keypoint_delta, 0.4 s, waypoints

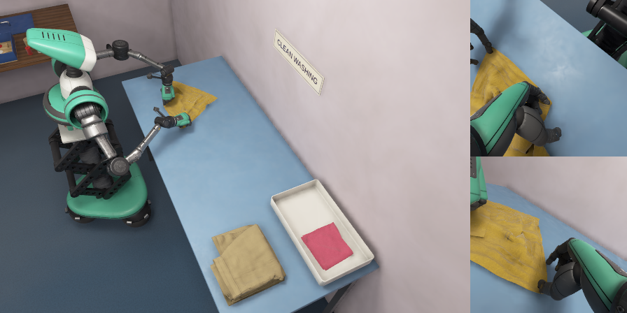R -259 1497 1471, 13 93 35, 78 -31 54, 20, tips 15 22 124, 15 71 125, 6 43 74, -10 40 66, -22 39 59. L -408 1487 1673, -28 82 49, -17 -55 82, 32, tips 15 -14 124, 15 -80 126, 6 -43 75, -10 -40 66, -21 -39 60. Base. Camera 2320, 2 77 63, 100 -2 0

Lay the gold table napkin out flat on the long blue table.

R500501500497502498504499503t499497501i500500501m500500499r500500500l500500499 L504497509501502496500497503t500500500i500500500m500500500r500500500l500501500 B500500500
